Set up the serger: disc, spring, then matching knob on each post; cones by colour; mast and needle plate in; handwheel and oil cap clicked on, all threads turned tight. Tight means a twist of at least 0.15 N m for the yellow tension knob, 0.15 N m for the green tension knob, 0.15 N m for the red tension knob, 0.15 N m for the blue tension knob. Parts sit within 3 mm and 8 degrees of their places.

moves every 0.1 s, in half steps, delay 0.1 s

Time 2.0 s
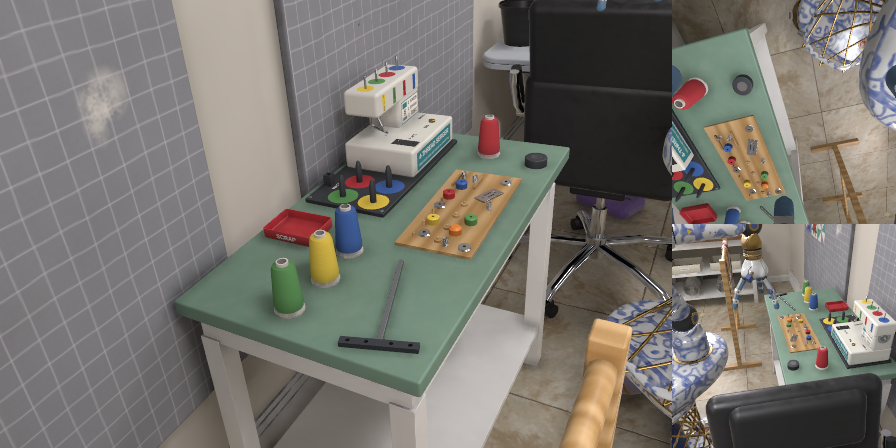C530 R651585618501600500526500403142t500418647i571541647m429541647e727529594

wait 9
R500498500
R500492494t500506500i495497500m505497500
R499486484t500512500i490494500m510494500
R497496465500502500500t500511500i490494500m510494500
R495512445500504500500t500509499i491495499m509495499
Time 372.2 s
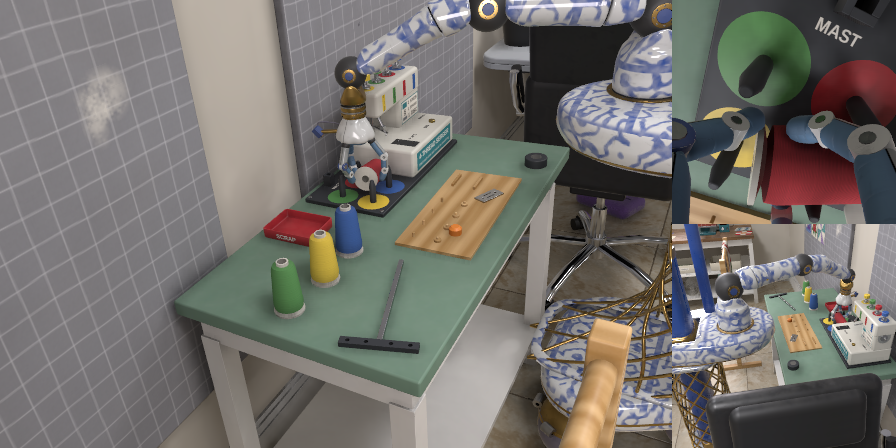C530 R495670596499600493562506578045t500476644i509506643m450526646e571578592

R500474497
R500460497
R500450494t499512495m533482493
R502442490
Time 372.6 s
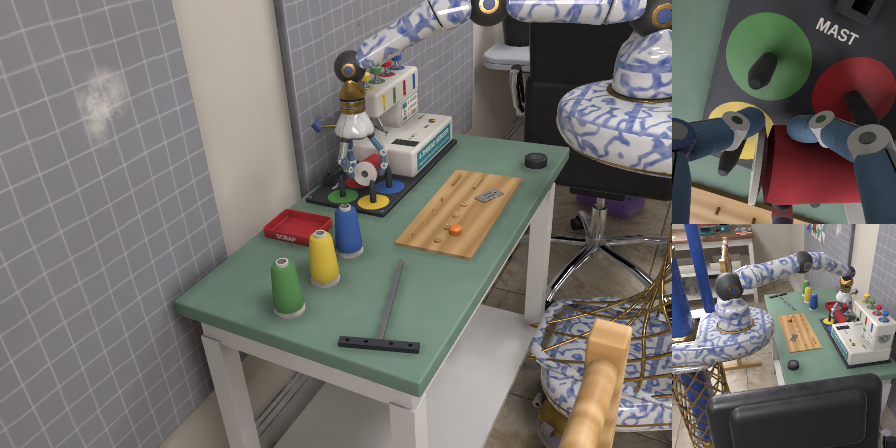C530 R495664596499600493562506578045t500477644i510506644m450527646e572572591

R505440485
R506440478t499511495i484502493m533481492
R511444471
R515452464501502499500
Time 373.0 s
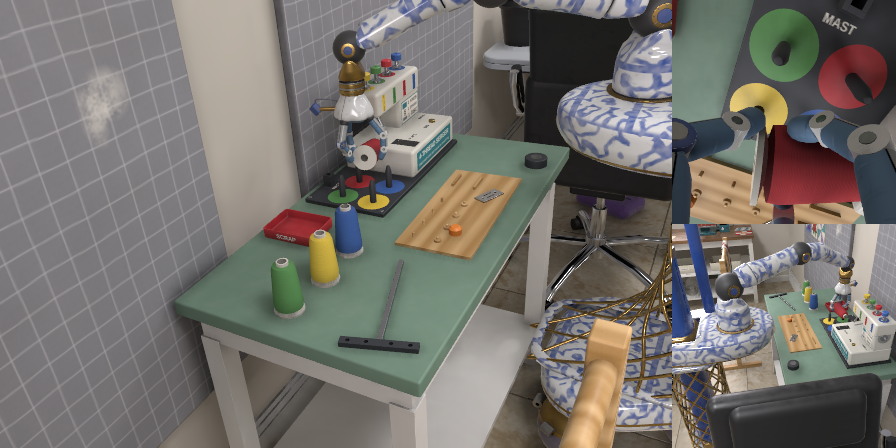C530 R496653593498600493562507578045t500477644i510506644m451528646e573564590

R518460455
R523472448501504499500
R526484446503508497500t499510495i485502493m533482492
R526496443503510497500t499510495
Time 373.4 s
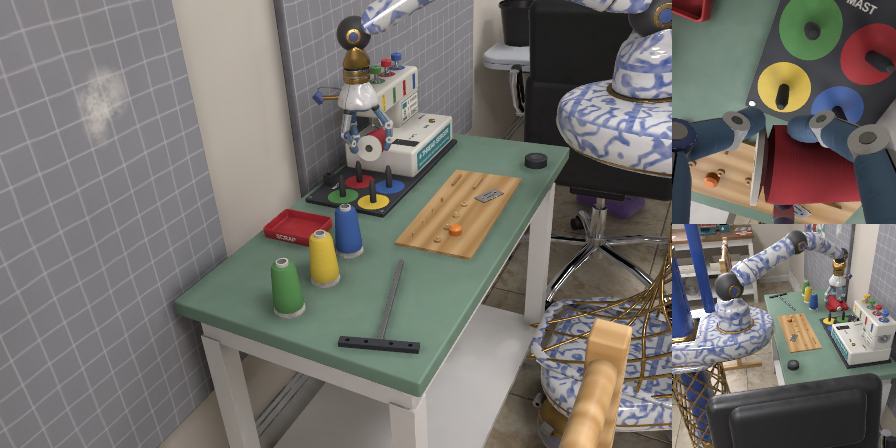C530 R499645584499600494563506577045t500477644i510506644m451528646e576553586

R524508444503510497500t499510495
R526520448503510497500t499510496
R521530453503512497500t499510496i485502494e499500476
R520540457503510497500t499510496
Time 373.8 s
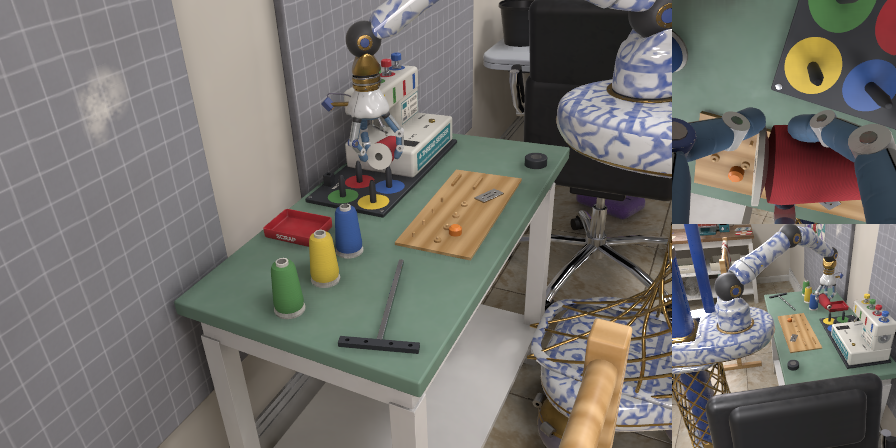C530 R505647572500600496569503573045t500477644i510506644m451529646e578548578

R518548464503508497500t499510496
R514552471501506499500t499510496
R512556478501504499500t499510496
R509558483t499510496
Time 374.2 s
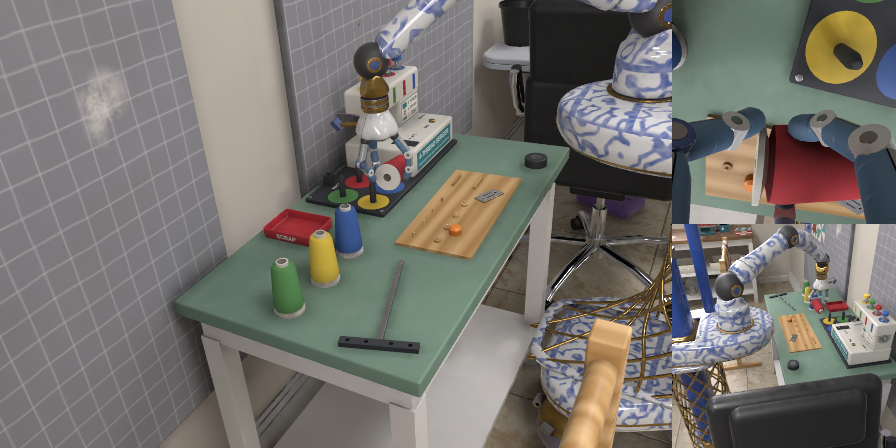C530 R508657564501600498573500568045t500477644i510506644m452529646e576551574

R506560486t499510496
R505556490t499510496
R503550494t499510496
R501538499t499510496
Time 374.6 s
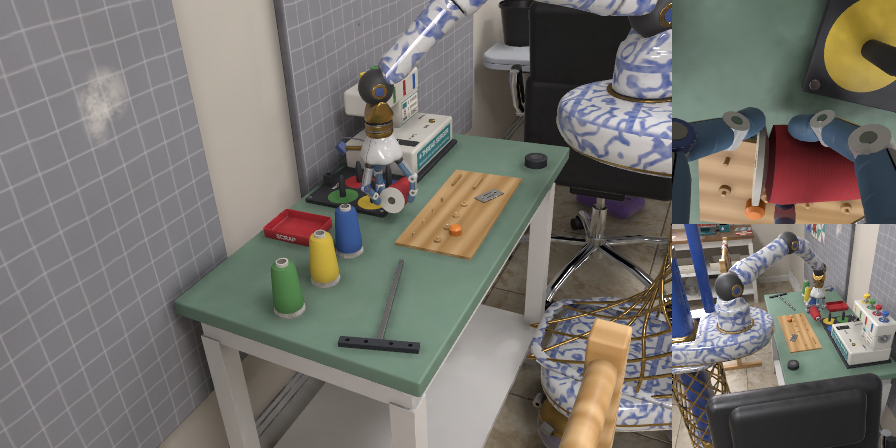C530 R509669561502600499574500568045t500477644i510506644m452529646e574559571

R500526500t499510496
R501512501t499509496
Rt499509496
Rt499509496i484502493
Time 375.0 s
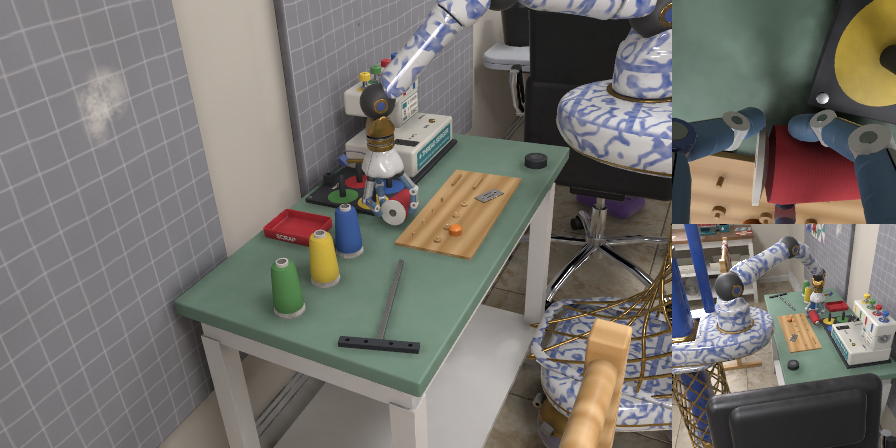C530 R510675561501600499574500568045t500477644i511506644m452529646e572563571

R500498500t499509496
Rt499509496
R500502500t499509496
R500504500t499509496
R500506500t499509496
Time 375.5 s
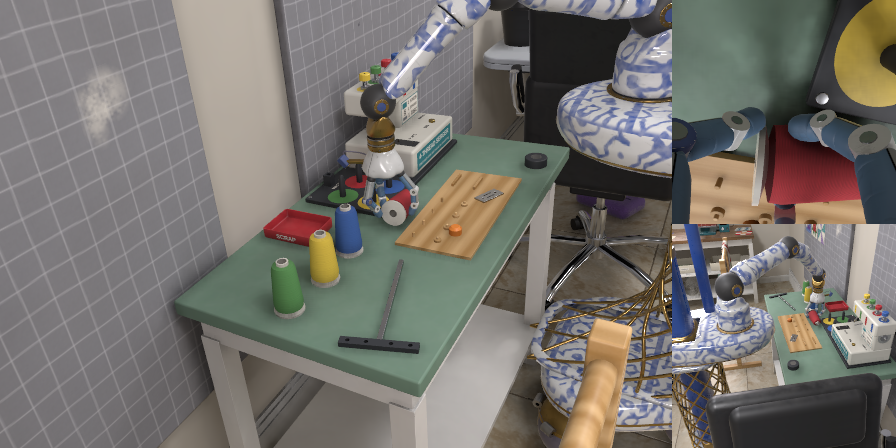C530 R510676561501600499574500568045t500477644i510506644m452529646e572563571

R501506499t499509496
R503506500t499509496
R501504501t499509496
R500504500t499509496
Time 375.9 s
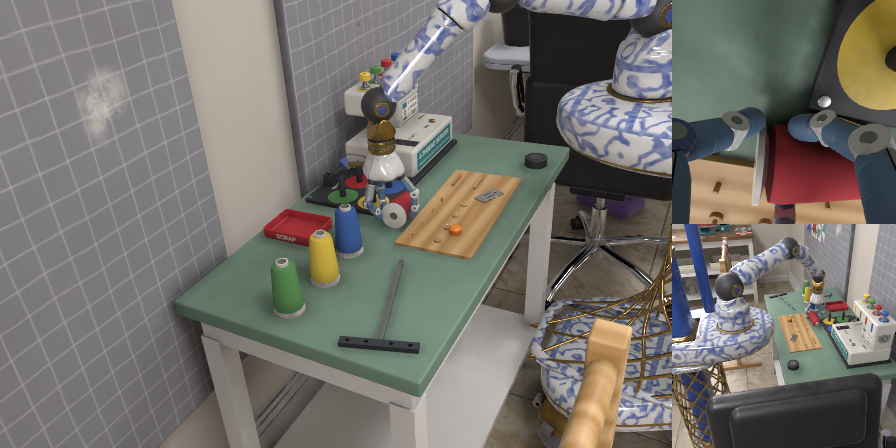C530 R510677561501600499574500568045t500477644i510506644m452529646e572564571

R500506500t499509496
R500498500t499509496
Rt499509496
Rt499509496
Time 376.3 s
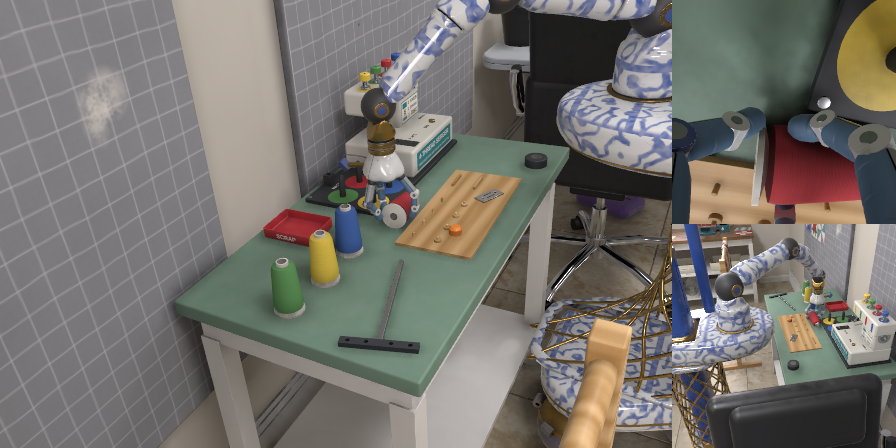C530 R510677561501600499574500568045t500477644i510506644m452529646e572565571

Rt499509496
Rt499509496
Rt499509496
R500500500t499508497i487498494m529483494
Rt499504499i494500498m514492499
Rt500499500i500501500m499500500
Ri501501500m499500500
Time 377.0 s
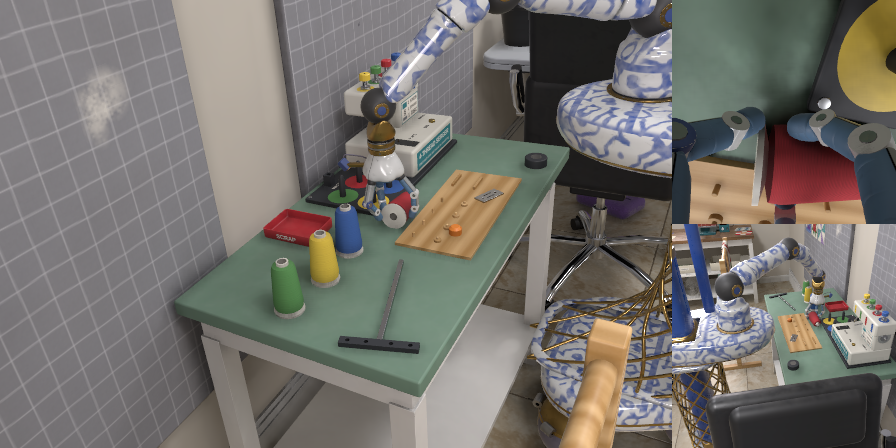C530 R510678561501600499574500568046t500476645i511505644m452529646e572565571

Rt500499500i501502500m499500500
Rt500498500i502502500m499500500
Rt500496500i503503500m498501500
Rt500485501i517510501m492504500
